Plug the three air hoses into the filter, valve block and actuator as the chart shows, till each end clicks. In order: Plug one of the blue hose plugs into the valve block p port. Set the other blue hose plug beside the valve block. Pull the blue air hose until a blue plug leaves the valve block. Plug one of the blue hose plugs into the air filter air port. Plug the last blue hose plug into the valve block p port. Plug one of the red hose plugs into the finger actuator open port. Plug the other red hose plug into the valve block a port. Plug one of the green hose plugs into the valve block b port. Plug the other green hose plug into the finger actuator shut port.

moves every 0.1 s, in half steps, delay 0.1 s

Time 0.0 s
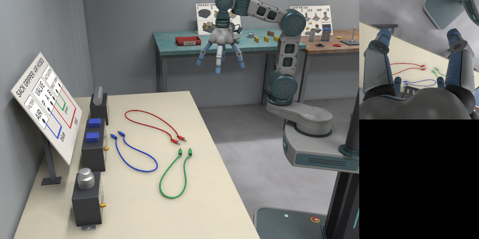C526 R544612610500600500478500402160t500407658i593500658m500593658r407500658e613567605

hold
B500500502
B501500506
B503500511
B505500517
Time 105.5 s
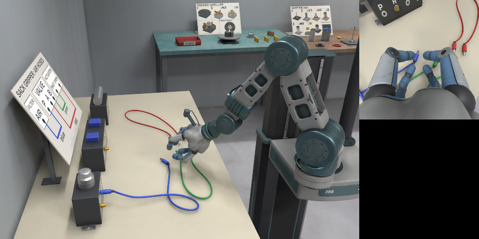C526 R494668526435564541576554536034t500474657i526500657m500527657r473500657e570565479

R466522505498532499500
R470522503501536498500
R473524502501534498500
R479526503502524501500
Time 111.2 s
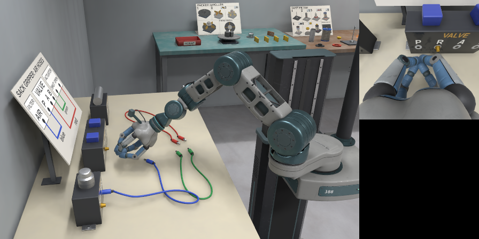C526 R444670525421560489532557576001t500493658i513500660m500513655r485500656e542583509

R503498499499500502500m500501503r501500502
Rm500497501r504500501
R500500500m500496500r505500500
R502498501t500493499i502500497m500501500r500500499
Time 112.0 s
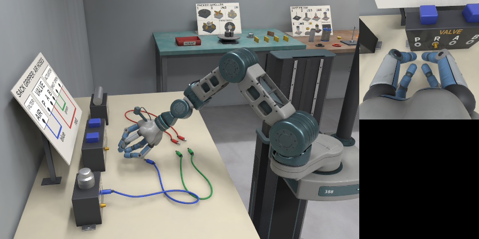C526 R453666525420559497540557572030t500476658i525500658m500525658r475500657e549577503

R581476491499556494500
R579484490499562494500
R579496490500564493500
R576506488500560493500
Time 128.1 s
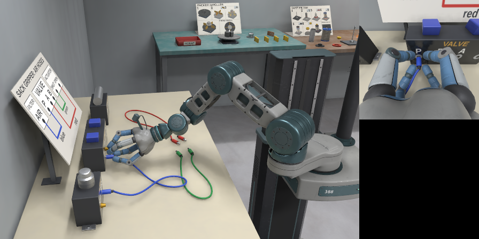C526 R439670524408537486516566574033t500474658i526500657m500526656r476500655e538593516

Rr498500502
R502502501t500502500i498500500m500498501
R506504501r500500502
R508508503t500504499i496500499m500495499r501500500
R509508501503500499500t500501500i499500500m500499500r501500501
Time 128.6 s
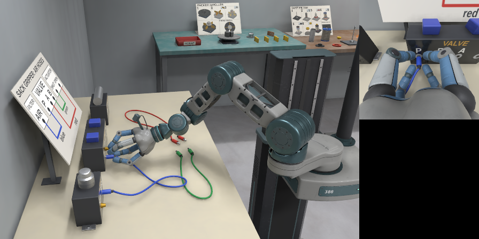C526 R439670524408537486516566574031t500475658i525500657m500525658r474500657e538594517

R506506501t500505500i496500500m500495500r506500501
R504502500t500505500r509500501
Rt500505500i496500500m500495500r505500500
Rt500505500i496500501m500495500r506500500
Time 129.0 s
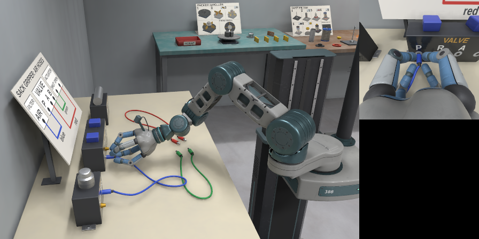C526 R441672524408538486516565574021t500481658i521500657m500520658r480500658e539594517

Ri496500500m500499500
R499500502i495500500
Rt500504498i494500497m500492497r508500496
R494500501t500500499i498500500m500495499r504500498
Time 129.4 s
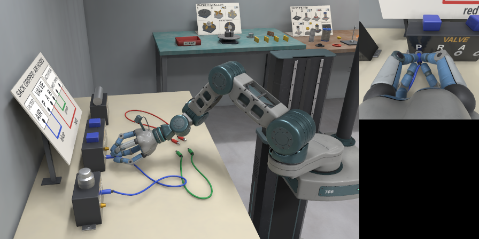C526 R441672524409538486516565574016t500485658i517500657m500520658r481500659e539594517

Rt500499500m500495499r504500498
R494498501m500496499r504500499
R491496499m500495499
R487492499r505500498
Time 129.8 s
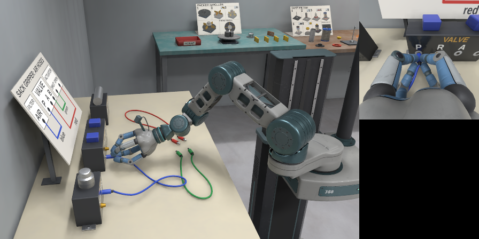C526 R441672524409538486516565574014t500485657i515500657m500518658r482500658e538594517

R483490497m500494498r506500498
R480492497499500502500m500494498
R474492496m500493497r506500498
R471494494r507500497
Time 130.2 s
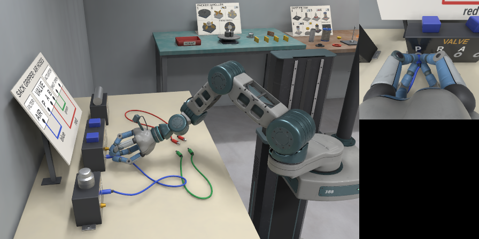C526 R439671524409539487517565574015t500484657i516500657m500518659r481500659e537594516

R473496495m500491496r510500496
R485496498m500490496r511500496
R496494500t500491500i509500500m500499496r502500496
R507494500t500489500i511500500m500502496r499500496
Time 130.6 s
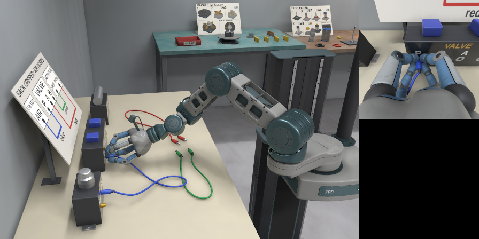C526 R436671523409538486517565574016t500484657i516500657m500519659r480500659e536594515

R518494502m500503496r498500496
R521496504m500503497r499500497
R512500503m500503498r498500498
Rm500503501r498500499
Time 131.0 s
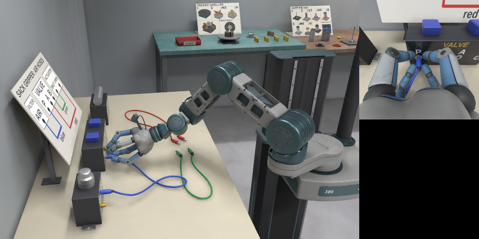C526 R438670524408538487516565574030t500474657i526500657m500523655r477500656e538593516

Rm500503502r497500500
Rr497500501
hold
Rt500502500i498500500m500498501r499500502
R504502500r500500502
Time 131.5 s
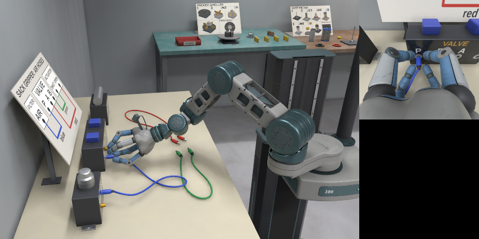C526 R438670524408538486516565574034t500473657i526500657m500527657r474500655e538594516

R509504501r501500502
R509506501t500502499i495500498m500497498r502500499
R509506501t500507497i488500495m500489495r510500496
Rt500504500i496500500m500496500r510500500
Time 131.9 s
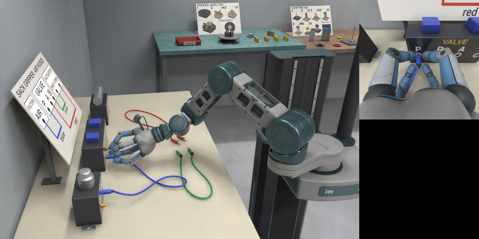C526 R440671524408537486516566574028t500476657i523500657m500523656r475500657e538594517

Rt500507502i499500502m500494502
Rt500501502i501500503m500506503r502500502
Rt500504500i498500501r501500500
Rt500503499i497500499m500496499r506500498
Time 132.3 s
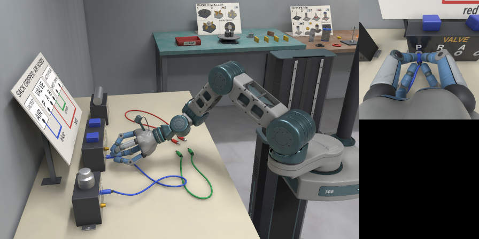C526 R441672524408538486516566574020t500482658i519500657m500521658r480500658e539594517

Rt500510495i487500493m500482493r516500492
Rt500515492i478500487m500472486r526500486
Rt500502499i496500498m500495497r506500497
Rt500505498i491500496m500486492r514500493
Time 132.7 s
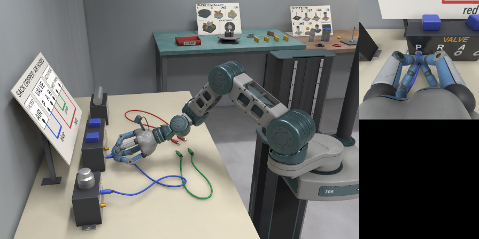C526 R441672524408538486516566574007t500490654i510500653m500516657r486500656e538594517

Rt500511494i481500489m500476485r524500485
R497498501t500513492i479500486m500473483r526500483
R496498500i480500487r525500484
Rt500509495i485500491m500480488r520500489
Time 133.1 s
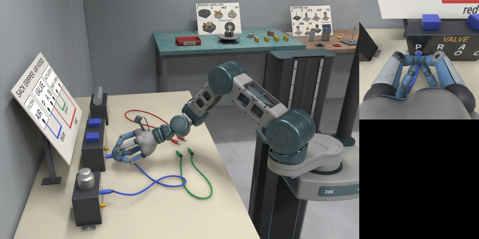C526 R440672524408538487516566574006t500491654i509500653m500516656r487500655e538594517

R494496499i484500490m500479487r521500488
R489490498t500510494m500478486r522500487
R483486497m500478487
R477486495r521500487
